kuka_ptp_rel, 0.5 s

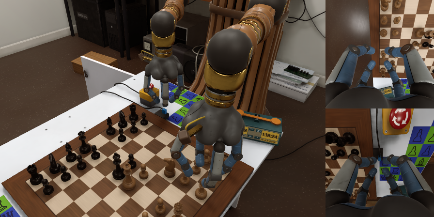R joints -12 10 -19 89 5 -96 -103, 553 28 90, 2 4 -100, -71 71 2, 31, tips 0 -26 179, 25 0 179, 0 25 179, -25 0 179. L joints 3 32 12 67 -6 -89 121, 808 365 174, 17 2 -98, 70 -71 10, 46, tips 0 33 179, 33 0 179, 0 -33 179, -33 0 178. Torso joints 391. Camera 1173 556 653, -61 -52 -60, -65 76 0

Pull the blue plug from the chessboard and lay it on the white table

R: GRIP(31.4)
L: PTP_REL {A1 -0.14, A2 -0.01, A3 -0.02, A4 -0.05, A5 -0.01, A6 0.06, A7 0.15}
L: GRIP(46.4)
